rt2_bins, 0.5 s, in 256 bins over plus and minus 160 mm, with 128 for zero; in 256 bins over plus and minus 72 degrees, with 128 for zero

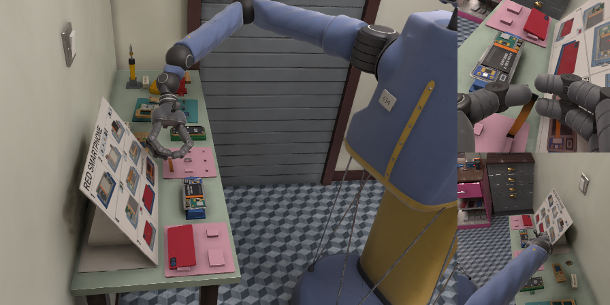R 741 -260 92, 20 82 -54, 97 -8 24, 3, tips 0 -14 159, 15 10 159, -15 13 160. Camera 998 708 800, -35 -75 -56, -92 38 7

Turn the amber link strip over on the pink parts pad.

0 121 107 131 128 128 128 255 128 128 128 128 128 128 128 128 128
